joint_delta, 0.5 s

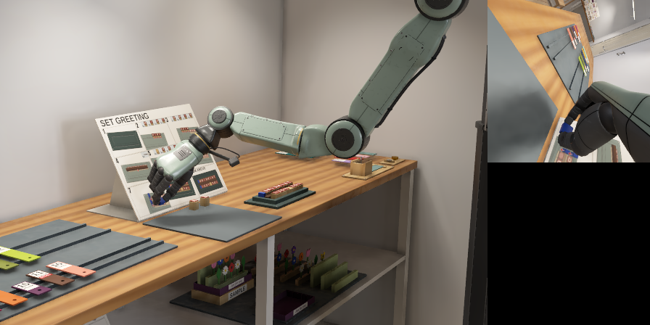R joints 22 26 73 33 -62 -90, 753 -177 912, 43 -31 -85, 63 78 3, 6, tips 20 39 149, 21 74 150, 8 53 82, -13 50 73. Torso joints 734. Base. Camera 586 1801 1419, -3 -98 -20, -100 2 1

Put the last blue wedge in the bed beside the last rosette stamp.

R505432657363404857494t501503499i500497499m500500501r500500500 B500500500
